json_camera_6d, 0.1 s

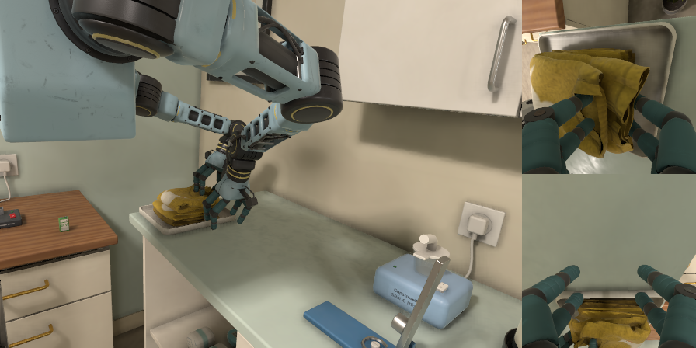R -97 116 893, -29 83 48, -78 9 -62, 64, tips 19 -40 131, 19 40 131, -19 40 131, -19 -40 131. L -175 58 1082, -41 91 -5, 66 34 67, 35, tips 19 25 131, 19 -26 131, -19 -25 131, -19 25 131. Base. Camera 1288, 8 -97 -25
{"right": {"position": [-0.097, 0.116, 0.893], "rotation": [0.561, 0.555, -0.614, -0.776, 0.093, -0.624], "gripper": 0.064, "thumb": [0.019, -0.040, 0.131], "index": [0.019, 0.040, 0.131], "middle": [-0.019, 0.040, 0.131], "ring": [-0.019, -0.040, 0.131]}, "left": {"position": [-0.175, 0.058, 1.082], "rotation": [-0.626, -0.238, 0.742, 0.663, 0.337, 0.668], "gripper": 0.035, "thumb": [0.019, 0.025, 0.131], "index": [0.019, -0.026, 0.131], "middle": [-0.019, -0.025, 0.131], "ring": [-0.019, 0.025, 0.131]}, "base": [0.000, 0.000, 0.000]}

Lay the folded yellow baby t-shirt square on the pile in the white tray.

{"right": {"position": [-0.097, 0.116, 0.893], "rotation": [0.561, 0.555, -0.614, -0.776, 0.093, -0.624], "gripper": 0.064, "thumb": [0.019, -0.041, 0.131], "index": [0.019, 0.039, 0.131], "middle": [-0.019, 0.040, 0.131], "ring": [-0.019, -0.040, 0.131]}, "left": {"position": [-0.168, 0.057, 1.088], "rotation": [-0.627, -0.235, 0.743, 0.684, 0.292, 0.669], "gripper": 0.037, "thumb": [0.019, 0.027, 0.131], "index": [0.019, -0.026, 0.131], "middle": [-0.019, -0.026, 0.131], "ring": [-0.019, 0.026, 0.131]}, "base": [0.000, 0.000, 0.000]}
